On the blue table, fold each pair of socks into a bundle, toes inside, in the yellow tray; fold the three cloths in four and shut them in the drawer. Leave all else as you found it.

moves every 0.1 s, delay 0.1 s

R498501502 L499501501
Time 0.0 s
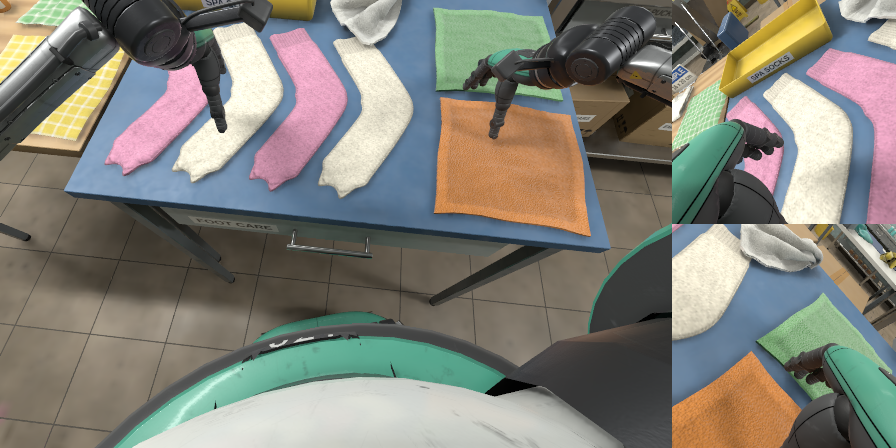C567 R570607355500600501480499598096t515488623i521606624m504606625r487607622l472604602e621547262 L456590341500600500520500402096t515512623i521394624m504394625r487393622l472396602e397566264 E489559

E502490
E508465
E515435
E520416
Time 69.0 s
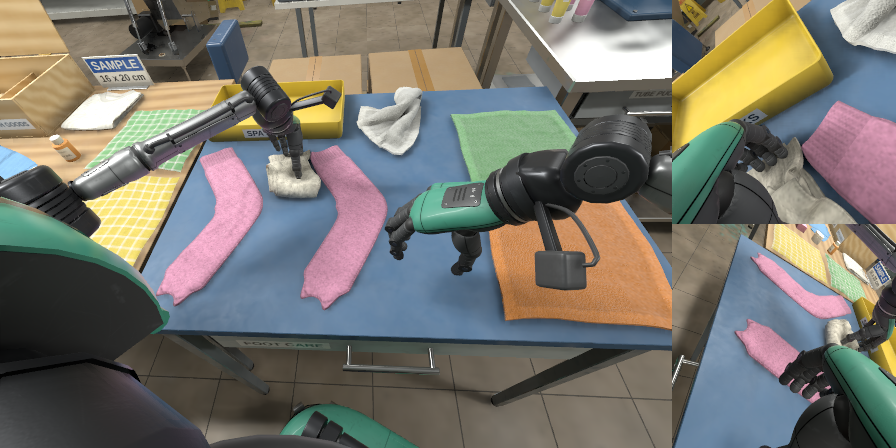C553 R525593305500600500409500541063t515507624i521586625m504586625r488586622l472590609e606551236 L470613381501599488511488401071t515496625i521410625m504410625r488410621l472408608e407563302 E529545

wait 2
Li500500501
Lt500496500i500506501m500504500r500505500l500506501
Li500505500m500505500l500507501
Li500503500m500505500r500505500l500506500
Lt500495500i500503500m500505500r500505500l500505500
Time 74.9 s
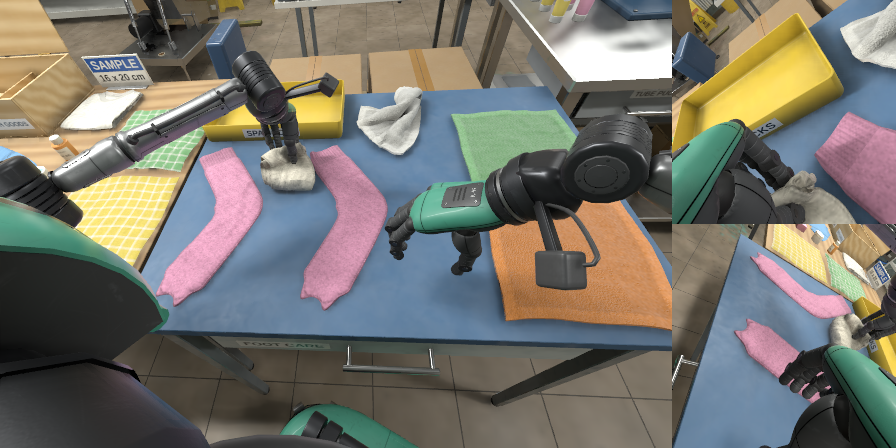C553 R525593304500600500409500541063t515507624i521586625m504586625r488586622l472590609e606551235 L469606381501600493512493401010t514477624i521453625m506451626r487451623l472451609e404559301 E529545

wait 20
L498495498501500500500
L499489498502500500500
L499483499504500500500
L500478500505501500500
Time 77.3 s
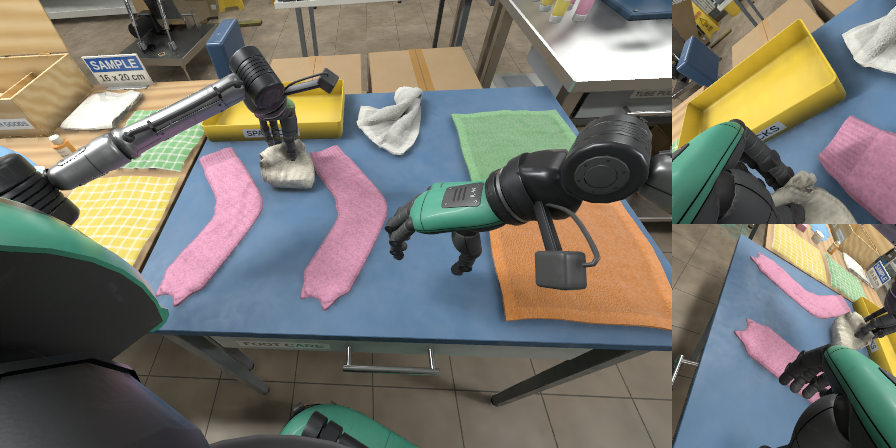C553 R525593304500600500409500541063t515507624i521586625m504586625r488586622l472590609e606551235 L469600381500600497511497401010t514477624i521453625m506451626r487451623l472451609e403558301 E529545

L501473501507502501500
L502471503509502501500
L504473507510504500500
L507477512510505500500
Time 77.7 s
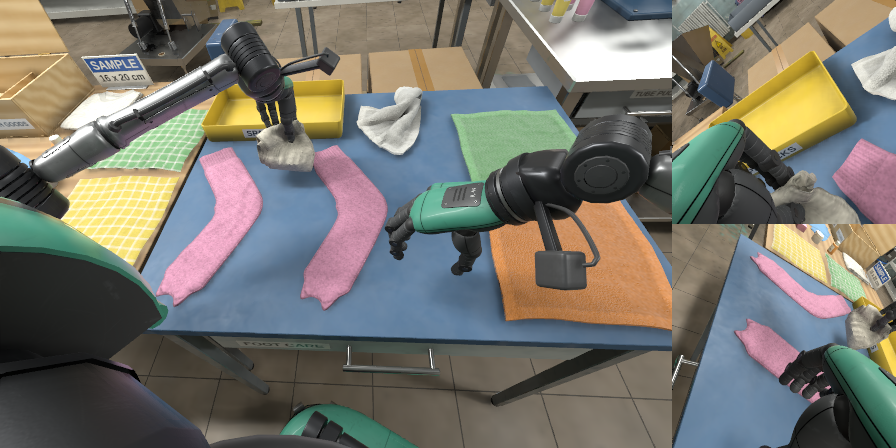C553 R525593305500600500409500541063t515507624i521586625m504586625r488586622l472590609e606551235 L470590383499600509507509401010t514476624i521452625m506450627r487451623l472451609e402555302 E529545

L509482517510506500500
L511487520509506500500
L511491519507506500500
L509494517506505500500
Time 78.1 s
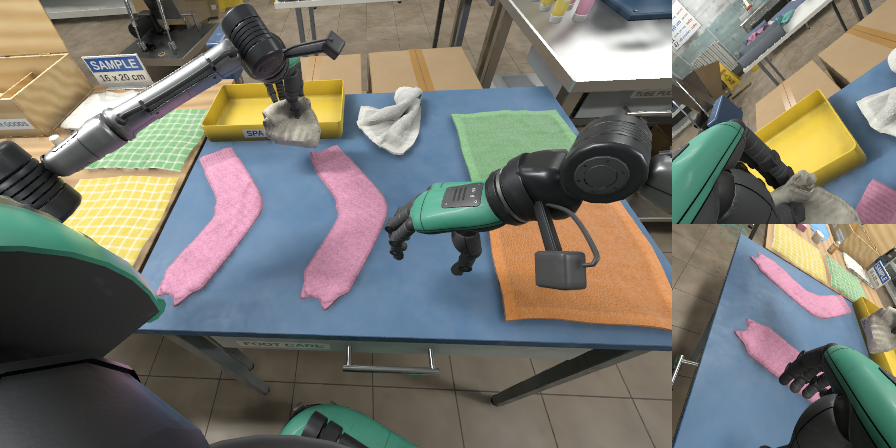C553 R525593304500600500409500541063t515507624i521586625m504586625r488586622l472590609e606551235 L476583393500598522497522402010t515476624i522452625m506450627r487451623l472451609e406557304 E529545

L506496512505503500500
L504498507503502499500
L501499503502501499500
hold
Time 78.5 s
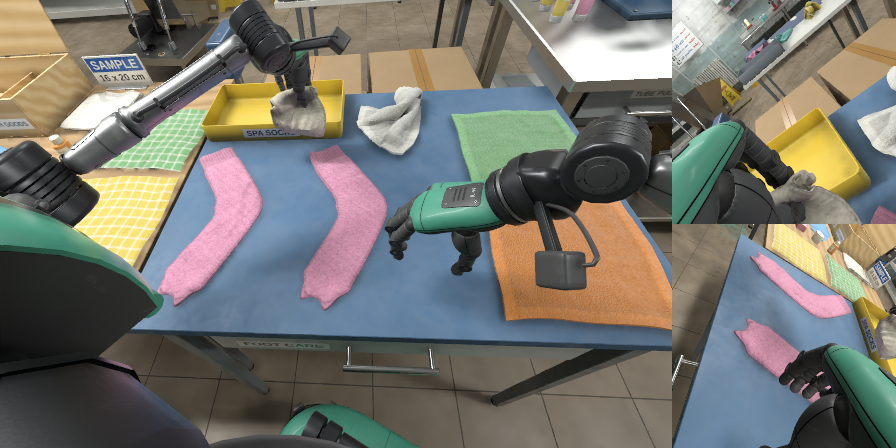C553 R525593304500600500409500541063t515507624i521586625m504586625r488586622l472590609e606551235 L478582397502597525495526403010t515476624i522452625m506450627r487451623l472451609e408558305 E529545

hold
hold
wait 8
B500502500
B500511500
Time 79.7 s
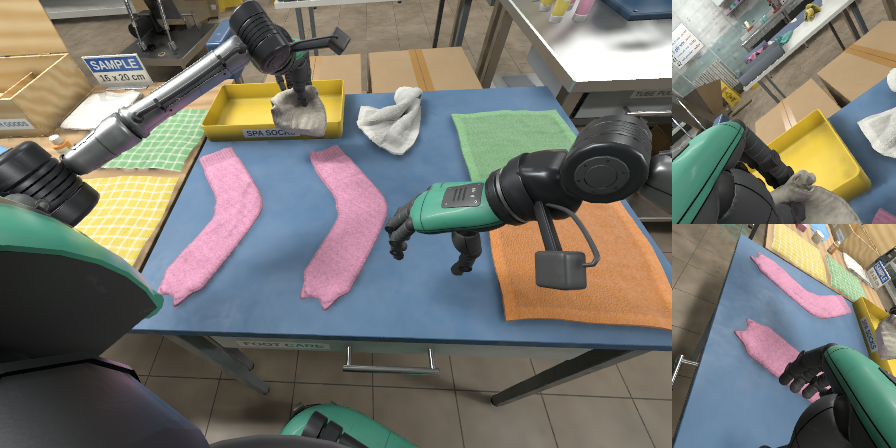C553 R525593304500600500409500541063t515507624i521586625m504586625r488586622l472590609e606551236 L478582397502597526495526403010t515476624i522452625m506450627r487451623l472451609e408558305 E529545

B500525500
B500538500
B500545501
B499546501
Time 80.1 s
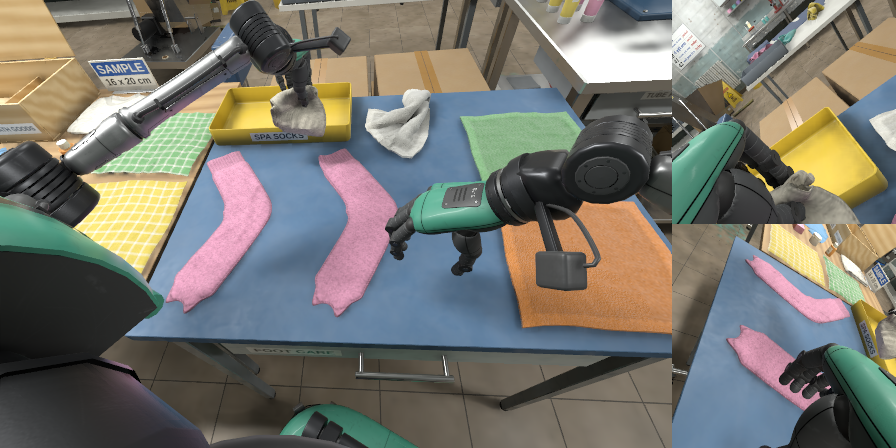C552 R525593305500600500409499541063t515507624i521586625m504586625r488586622l472590609e604551237 L477582397501597526495526404010t515476624i522452625m506450627r487451623l472451609e405558307 E529545

B499542500
B500532500
B500519500
hold
